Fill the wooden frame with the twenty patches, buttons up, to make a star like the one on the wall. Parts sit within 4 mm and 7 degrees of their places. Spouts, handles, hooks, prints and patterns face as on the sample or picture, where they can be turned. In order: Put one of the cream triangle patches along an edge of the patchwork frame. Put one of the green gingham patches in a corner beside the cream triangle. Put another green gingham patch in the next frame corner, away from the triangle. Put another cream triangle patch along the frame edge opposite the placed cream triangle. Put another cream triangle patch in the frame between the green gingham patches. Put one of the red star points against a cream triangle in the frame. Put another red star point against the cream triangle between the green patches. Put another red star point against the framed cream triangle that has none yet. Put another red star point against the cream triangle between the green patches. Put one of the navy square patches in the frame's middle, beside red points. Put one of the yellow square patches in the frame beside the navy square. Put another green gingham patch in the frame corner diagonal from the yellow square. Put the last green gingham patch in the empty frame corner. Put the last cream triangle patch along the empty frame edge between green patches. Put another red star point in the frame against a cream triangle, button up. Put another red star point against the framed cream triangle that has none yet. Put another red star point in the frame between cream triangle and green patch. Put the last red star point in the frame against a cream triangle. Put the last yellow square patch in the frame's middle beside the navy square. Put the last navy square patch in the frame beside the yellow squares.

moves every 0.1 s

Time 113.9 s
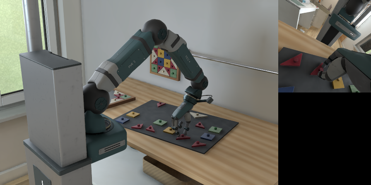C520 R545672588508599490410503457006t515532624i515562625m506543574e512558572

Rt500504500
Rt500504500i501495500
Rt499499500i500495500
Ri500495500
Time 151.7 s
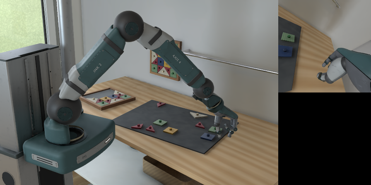C520 R582655548499600500598501521013t515527624i515566626m507543574e489545525

B494501461
R500500501 B495501467
B497501475
B498501483
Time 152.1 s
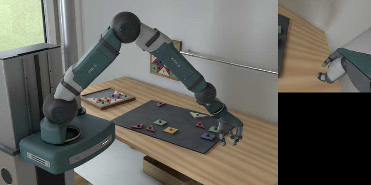C520 R582655534499600500599501511013t515527624i515566626m507543574e487545520

R500500501 B499500492
B497500499
B491500505
B481500510
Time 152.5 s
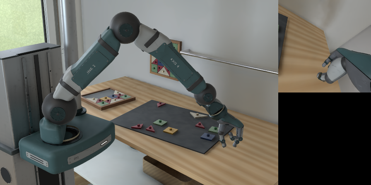C520 R581655533499600500600501510013t515527624i515566626m507543574e486545520

B471500516
B462500522
B454499527
R499499500 B446499530
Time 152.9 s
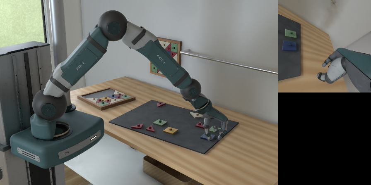C520 R568655550499600500599501515013t515527624i515566626m507543574e474545532

B440498532
B435498535
B431497537
B428497537
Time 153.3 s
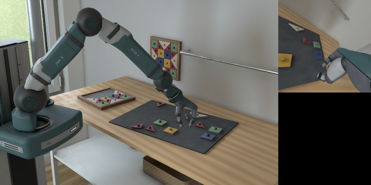C520 R543655579499600500597501524013t515527624i515566626m507543574e451545552

B427497537
B428497535
B430497534
R500500500 B432497533
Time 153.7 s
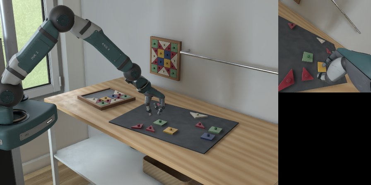C520 R512655609499600500594501534013t515527624i515566626m507543574e423545572

B436498530
B443498527
B450498524
B457499521
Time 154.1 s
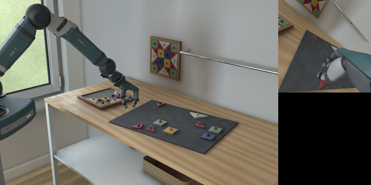C520 R485655631500600500591501542013t515527624i515566626m507543574e399545587

B465499514
R501500499 B474499511
R501500499 B485499508
hold
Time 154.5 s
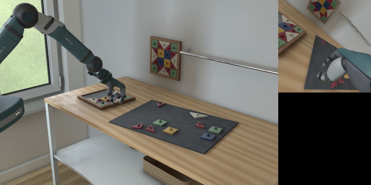C520 R471655639500600500589500545013t515527624i515566626m507543574e387545592

B502499506
B507499515
B512500528
R500500501 B516500539
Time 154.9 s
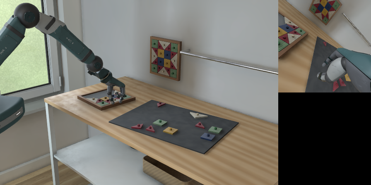C520 R471655644500600500588500548013t515527624i515566626m507543574e389545594

R500501501 B520500548
B524501556
R499500501 B528501565
B532502573
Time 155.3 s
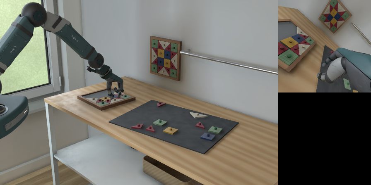C520 R468655663500600500579501561013t515527624i515566626m507543574e394545602

B534502578
B535503583
B537503586
B538503588
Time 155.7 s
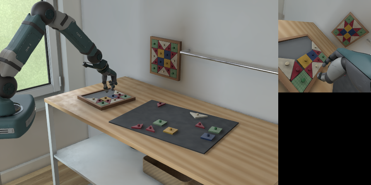C520 R458655691500600500564501577013t515527624i515566626m507543574e400545614

R500500501 B538503587
B538503587
B537503584
B535503580
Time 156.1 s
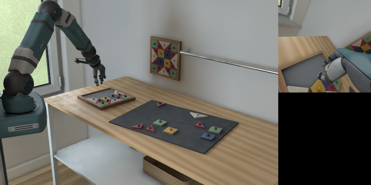C520 R440655717500600499543501590013t515527624i515566626m507543574e403545629

B532503575
B530503567
R500499499 B527502560
B523502550
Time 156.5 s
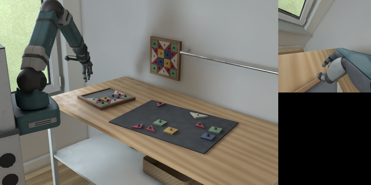C520 R421655735500600499524501597013t515527624i515566626m507543574e402545641

B519502541
R500500499 B515501531
B510501520
B505501510
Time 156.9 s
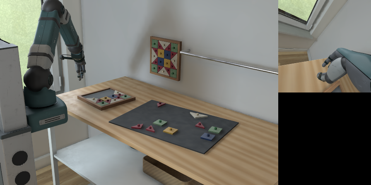C520 R412655742500600499515501599013t515527624i515566626m507543574e401545647

R500499499
hold
hold
hold
R501499499 B500500500
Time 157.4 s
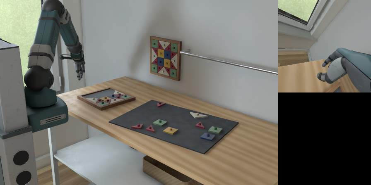C520 R411655743500600499514501599013t515527624i515566626m507543574e401545647

R506496496500501500500
R512494490500503500500
R524493481500505500500
R536492472500508500500
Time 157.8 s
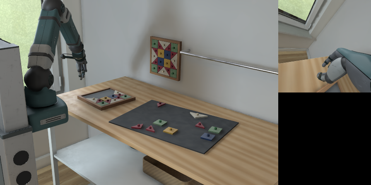C520 R416653739500600500518500598013t515527624i515566626m507543574e403543644

R547493464500511500500
R554494459500512500500
R557496457500513500500
R558497456500514500500
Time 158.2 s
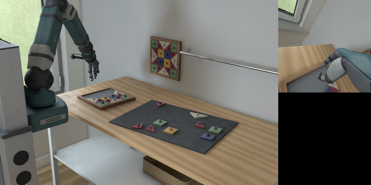C520 R436650723500600500534500594013t515527624i515566626m507543574e408537634

R558498456499515500500
R559498455499515500500
R560498455499515500500
R560499455500515499500
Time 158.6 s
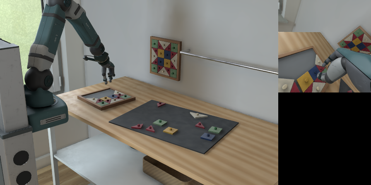C520 R459650705499600500554501584013t515527624i515566626m507543574e414535626

R560499454500516499500
R560500454500516500500
R559500454499516500500
R560501454499515500500
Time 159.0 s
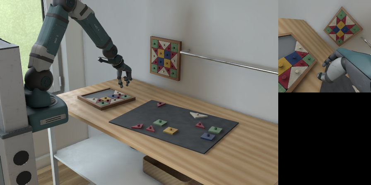C520 R482649687499600500571501570013t515527624i515566626m507543574e421534620

R559501453500515499500
R559501453500515499500
R559501453500515499500
R560502454499514500500
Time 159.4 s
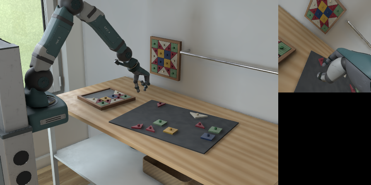C520 R505650669499600500585500553013t515527624i515566626m507543574e429536615

R560503453499513500500
R559503453500513499500
R558503453500512499500
R558503454500512499500
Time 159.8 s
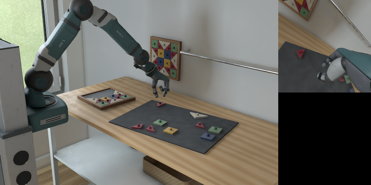C520 R528651651499600500593501537013t515527624i515566626m507543574e440542611

R558504453500511499500
R558505453500511499500
R558506453500510499500
R558507454500509500500
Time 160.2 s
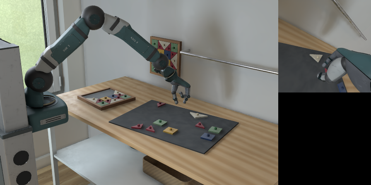C520 R551653632499600500598501522013t515527624i515566626m507543574e453551606

R557508455500509500500
R556509455500508499500
R552511458500507499500
R547513463500506499500
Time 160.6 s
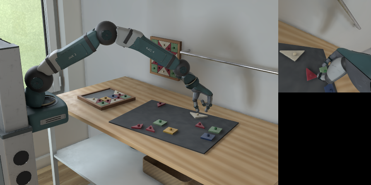C520 R574656615499600500600501510013t515527624i515566626m507543574e466566600

R536513472500505499500
R525512480500503499500
R515511487
R509510493500501499500
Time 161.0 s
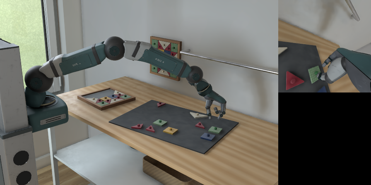C520 R585661606499600500600501505013t515527624i515566626m507543574e473580596

R504506497
R501502499
hold
hold
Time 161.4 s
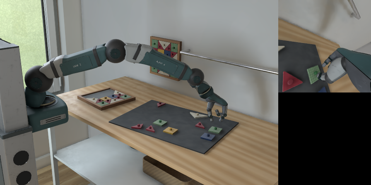C520 R586663605500600500600500504013t515527624i515566626m507543574e474582596

hold
R500507500
R500515499
R500520499
R500517499t500504501i500494500
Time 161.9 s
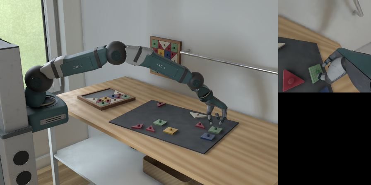C520 R586668605500600500600500504013t515527624i515566626m507543574e475584596

R499514500
R500509500t500504500i500493499
R500505500t500506500i501493500
hold
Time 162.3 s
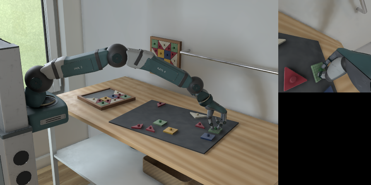C520 R586672604500600500600500504004t515532625i516559626m507543574e475586596

Rt500505500i501494500
Rt500502499
Rt500505498i501494498m500500498
Rm500500497
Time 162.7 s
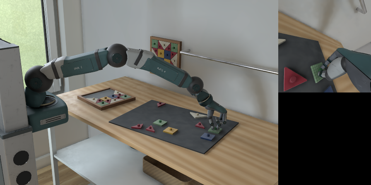C520 R586672604500600500600500504001t515533625i516556626m507543574e475586596

Rm500500497
Rm500500497
R500500500
R499493501
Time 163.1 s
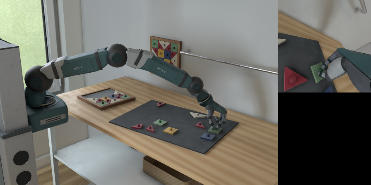C520 R586672604500600500600500504001t515533624i516556626m507543570e475586596

R496485504500499500500m500501498
R486479514500497500500
R474479526500495500500
R462482538499493500500
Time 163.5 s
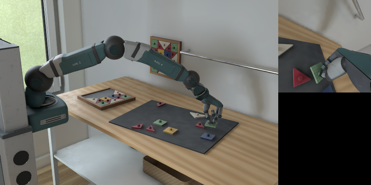C520 R580665610500600500600500508001t515534624i516556626m507544568e471576598

R455486545499491500500
R451489549499490500500
R451491550499489501500
R450493551499489501500
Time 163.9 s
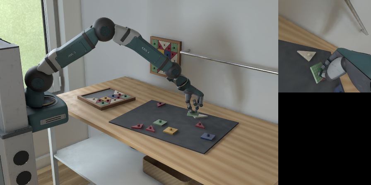C520 R561660629501600498598500522001t515534624i516556626m507544568e461559606

R450495552499488501500
R450496552499488501500
R450496552499487500500t502505499
R450496552499487500500
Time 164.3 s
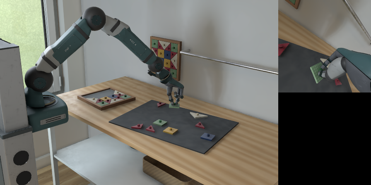C520 R541658650501600497592500538001t515534624i516556626m507544568e450550613

R450497552499487500500
R450498552499486501500
R450499552499486500500
R449499553499485500500
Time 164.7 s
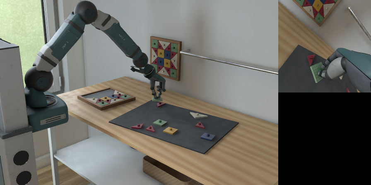C520 R520657670502600496583501556001t516534624i516556626m507544568e441545620

R449499553499485500500
R449500553499485500500
R448501553500485500500
R448501552500485500500
